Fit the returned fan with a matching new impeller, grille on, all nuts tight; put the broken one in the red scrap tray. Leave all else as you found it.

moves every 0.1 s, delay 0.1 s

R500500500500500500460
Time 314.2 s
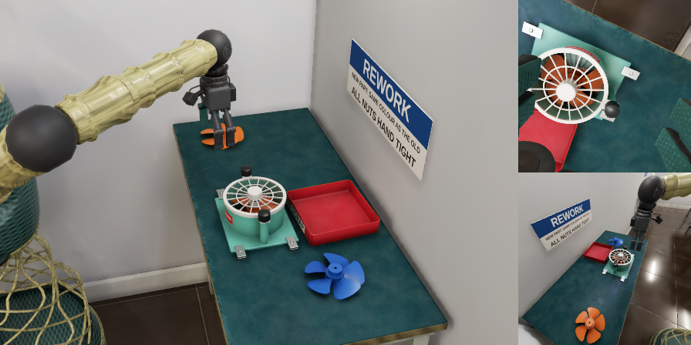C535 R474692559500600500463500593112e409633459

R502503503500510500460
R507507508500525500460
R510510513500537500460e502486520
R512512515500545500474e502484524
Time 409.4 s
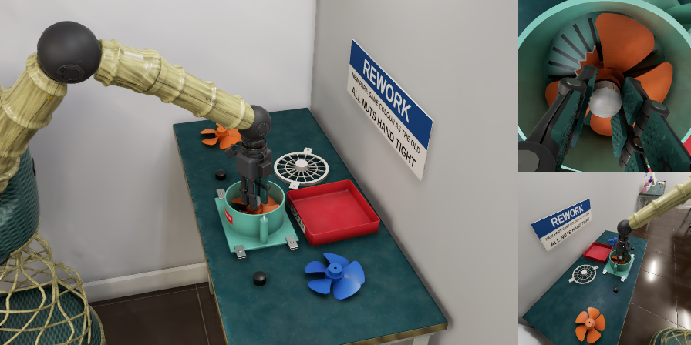C535 R498738553501600500564500577026e412613503

R501499498500444502500
R500499498500444501500e512526463
R500499498500443501500
R500499498500443501500e510527469
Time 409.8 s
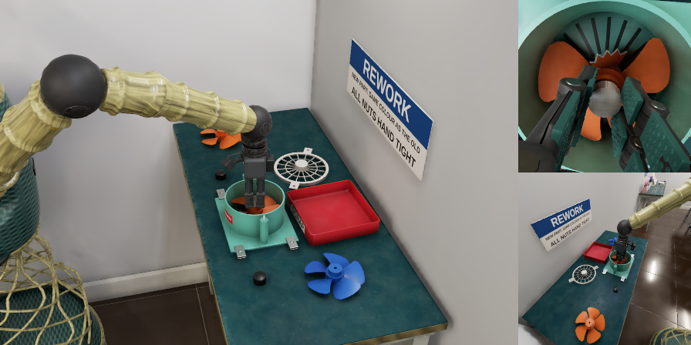C535 R498738553500600500486500599026e416622487

R500499498500444501500
R500499498500443501500e509526474
R500499497500443501500
R500499497500443501500e508525479
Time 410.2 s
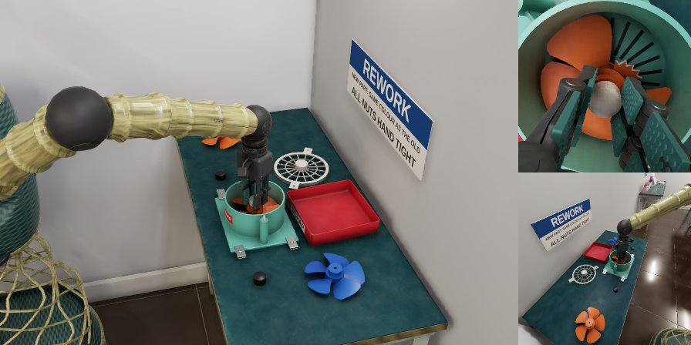C535 R498737554500600500417500556026e420633475

R500500497500443501500
R501500497500444501500e507523483
R501500497500444501500
R501500497500445501500e505520487
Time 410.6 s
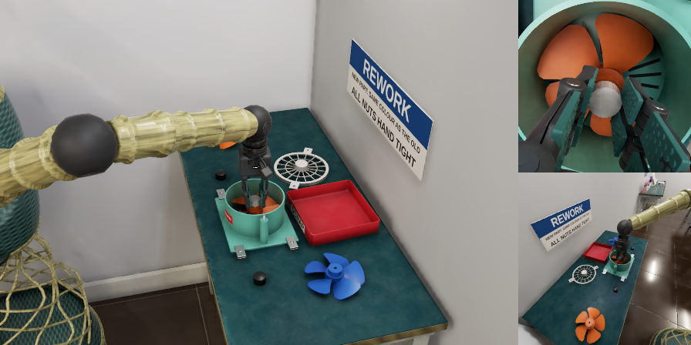C535 R498737554500600500403500476026e423642467

R501500497500446501500
R501500497499447501500e505518490
R501500497499446500500
R501500497499446500500
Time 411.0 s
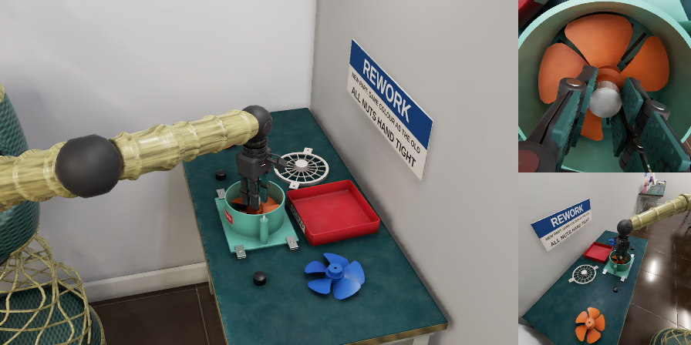C535 R498737554500600500450500414026e425650463

R501500497499451500500e503514493
R501500497500459500500
R501500497499472500511
R501500497499487500500
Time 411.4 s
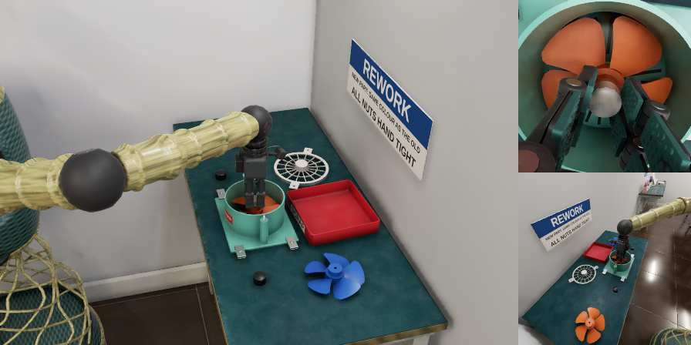C535 R498737554500600500513500401026e426656460

hold
hold
R499499501500507500500
R499499501500520500500
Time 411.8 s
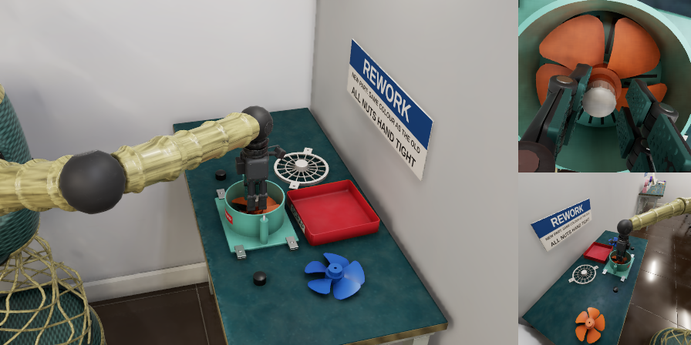C535 R498737553500600500518500402037e426656459

R499499501500534500500e499493504
R500500500500545500500
R500500500500551499500
R499499501499554499500e496485508
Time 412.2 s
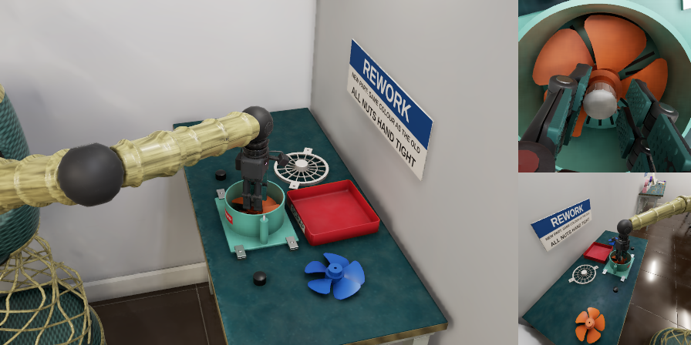C535 R498738553500600500465500406037e426653461

R499499501499553500500
R500499501500554500500
R500499500500553500500e495483510
R499498501500554499500
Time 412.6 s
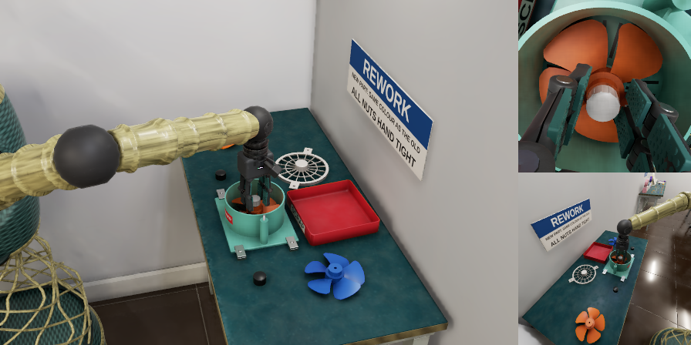C535 R498738553500600500408500460037e424646465

R500499501499554499500e495482513
R500499500499555500500
R500500500500556500500
R499499500500556499500e493478518
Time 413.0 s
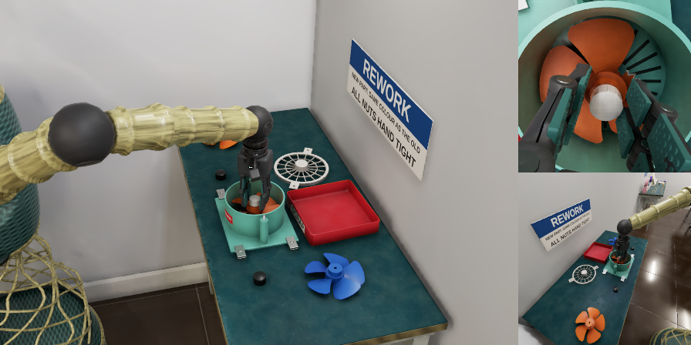C535 R498737553500600500408500538037e422638471

R499499501500557499500
R500499501500556500500
R500499501500555500500e492477527
R500499501499556500500
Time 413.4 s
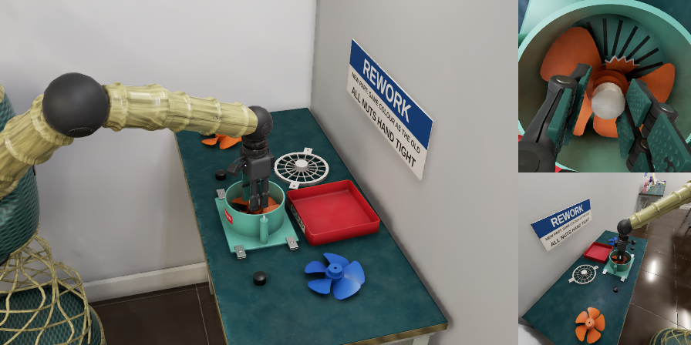C535 R498737553500600500467500594037e418628480

R499499500499557500500e491477531
R499499501500556499500
R499499501500556499500e490478535
R500499501500556500500
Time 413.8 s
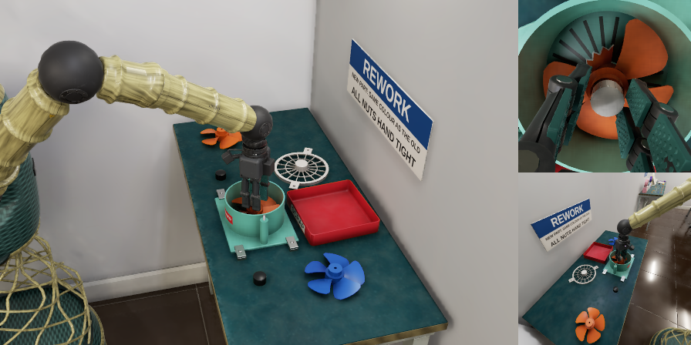C535 R498737553500600500548500588037e415618493

R500499501500556500500e491482541
R500500500499556500500
R499499500499556500500e490486544
R500499501500555499500
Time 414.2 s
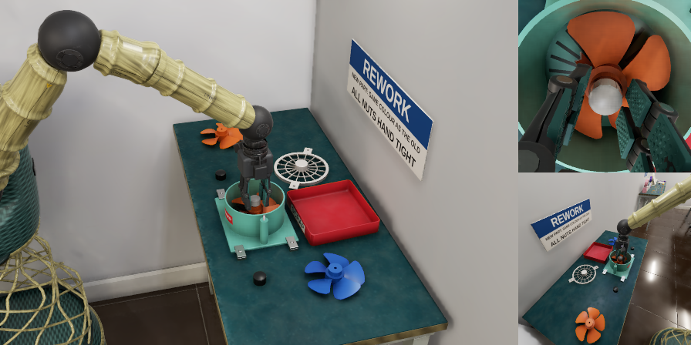C535 R498737553499600500597501523037e411610511

R500499501500555499500e491491545
R499500501499556500500
R499500501499554500500e492496545
R500500501500546500500
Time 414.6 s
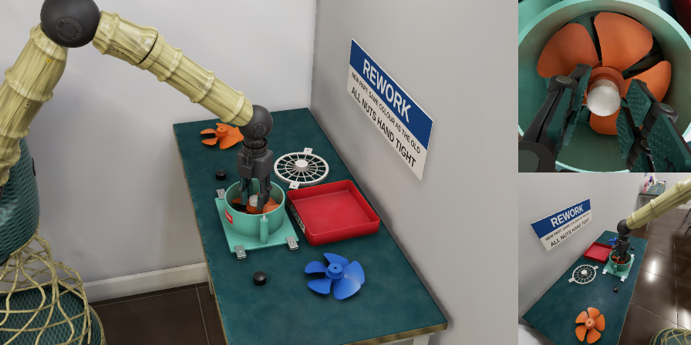C535 R498737553500600500583500444037e407606530

R500500500500534500500e494500535
R500500500500518500500
hold
hold
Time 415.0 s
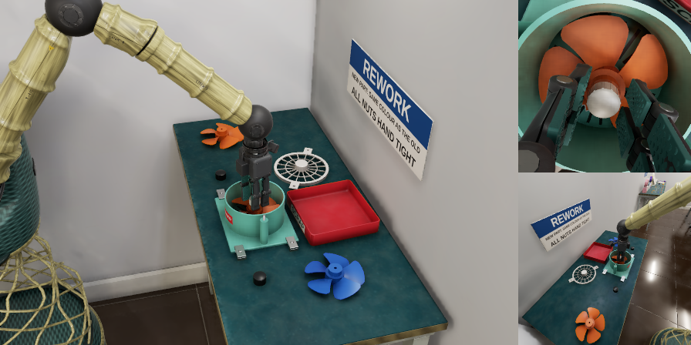C535 R498737553500600500552500415037e405606544

R499500499500500500487
hold
R500499501
hold
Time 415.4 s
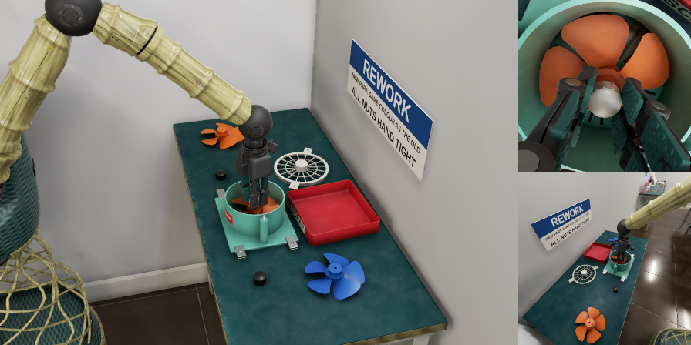C535 R498737553500600500552500415026e404606544

hold
R500499500499499499497
R500499500499499499497
R500499500500500500497
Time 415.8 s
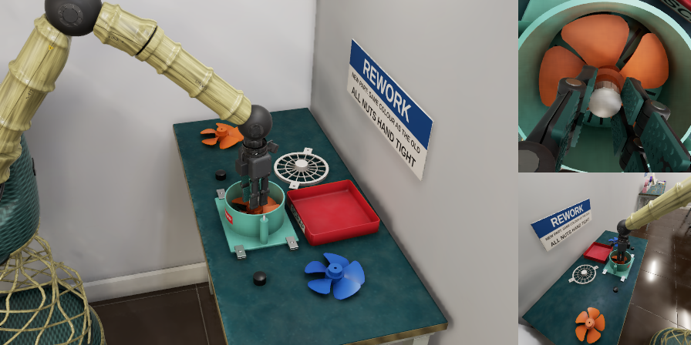C535 R498737553500600500553500415026e404606545

R500499500500500500497
R500499499500497500500
R500499499500485500500
R500499499500471500500
R500499499500457500500
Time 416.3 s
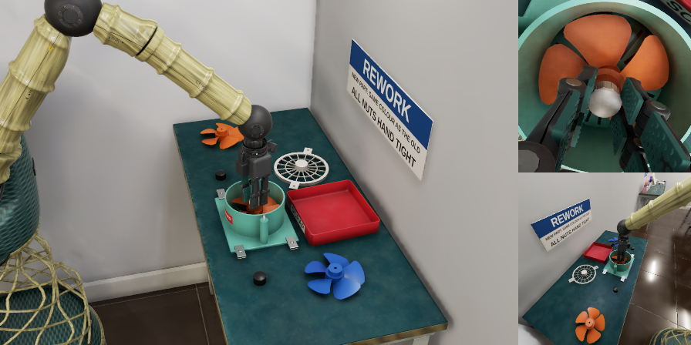C535 R498737553500600500560500420026e405606543

R500499499500448500500e508502455
R500499499500444500500
R501499499500443500500e509508450
R501499499500444501500
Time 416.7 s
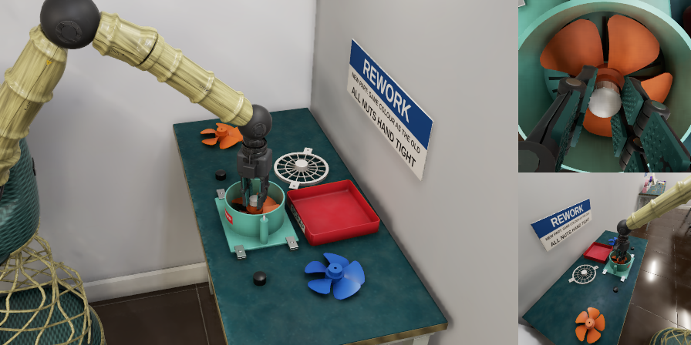C535 R498737553500600499598500479026e407606526

R501499499501444501500
R501499498501444501500e511516451
R501499498501443501500
R501499498500444501500e511521456
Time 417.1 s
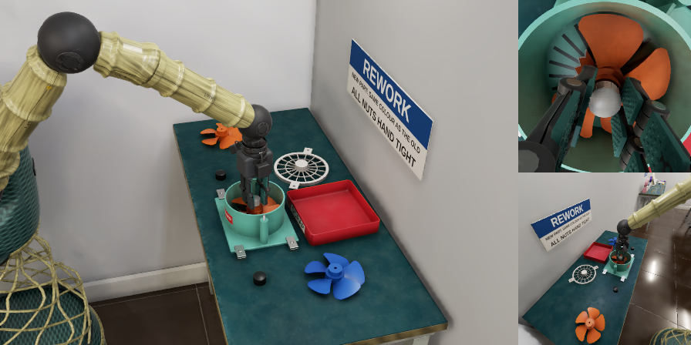C535 R498737553500600499581500559026e411612507

R501499498500444500500
R501499498501443501500e511524460
R501499498500443501500e511525463
R501499498500444500500
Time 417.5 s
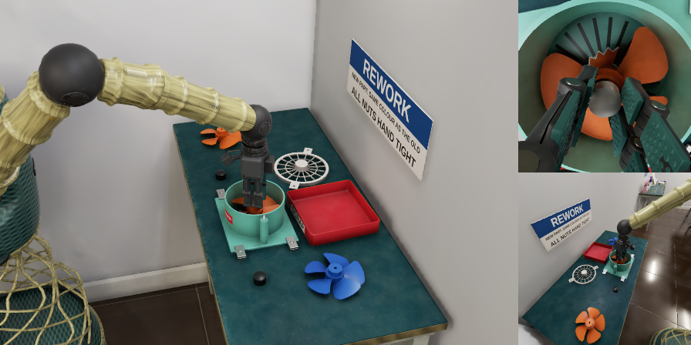C535 R498737553500600500511501599026e416620490

R501500498501443500500e509527468
R501500498501444501500
R501500497500444501500e508526474
R500500497500444500500
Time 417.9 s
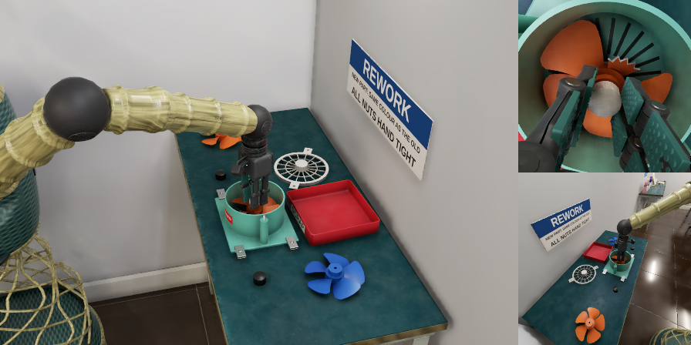C535 R498737553500600500433500574026e420631477

R501500497500443500500e507524479
R501500497500443501500
R501500497500444501500e506522484
R501500497500445501500
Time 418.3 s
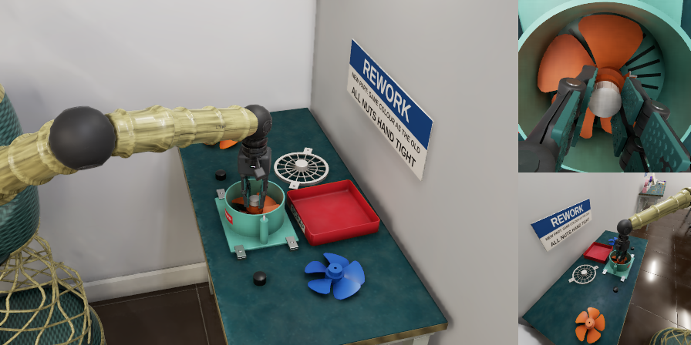C535 R498737554500600500400500500026e422641469

R501500497500446500500e505519487
R501500497500447500500
R501500497500446500500e505518490
R501500497499446500500
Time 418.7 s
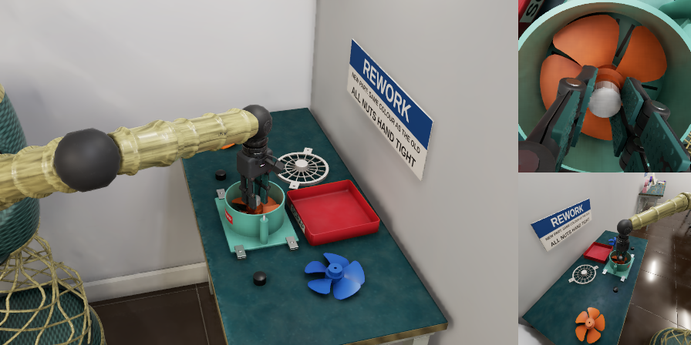C535 R498737554500600500430500428026e425648464

R501500497500447500500e504516492
R501500497500453500500
R501500497499461500511
R501500497499477500500
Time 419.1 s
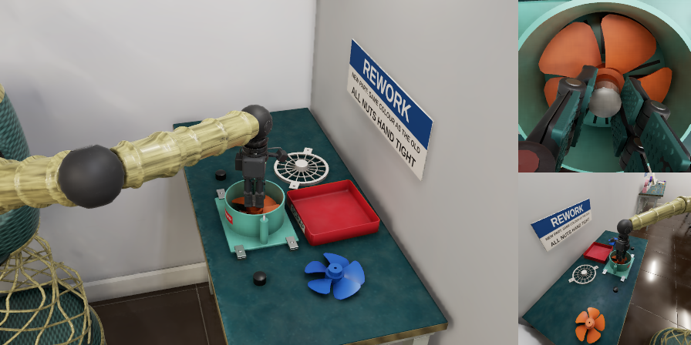C535 R498737554500600500499500400026e426655460

hold
R499500501500498500500
R498500500500501500500
R499500501500511500500e501500501
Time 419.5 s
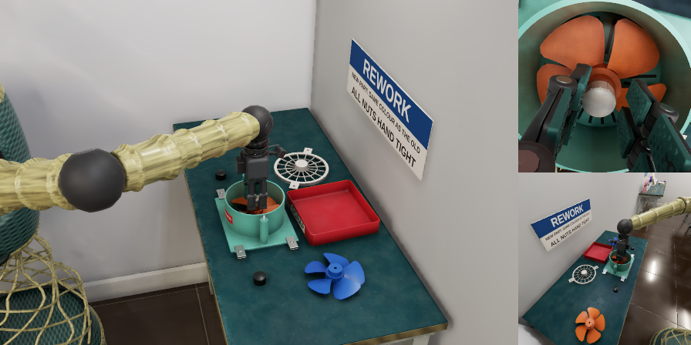C535 R498737553500600500520500402037e426656460

R499500502500524500500
R500500501500538500500
R499499500499548500500e497488506
R499498500499553500500
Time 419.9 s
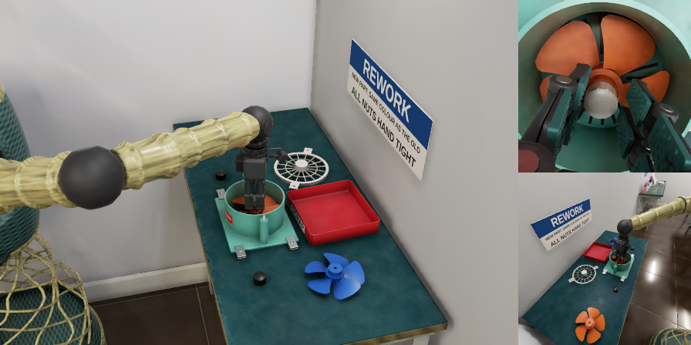C535 R498737553500600500487500401037e426654461

R500499501500554499500e496486508
R500499501500554499500
R499499501500553500500e496484510
R500499501499554500500
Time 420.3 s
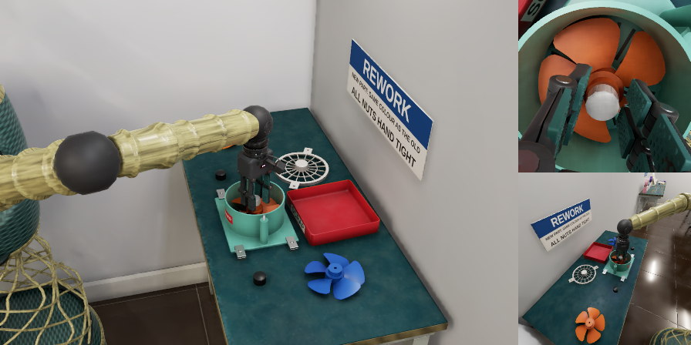C535 R498737553500600500421500439037e424647464

R500499500499553500500e495482512
R499499500500554499500
R499499500500555499500e493480515
R500499501500556500500
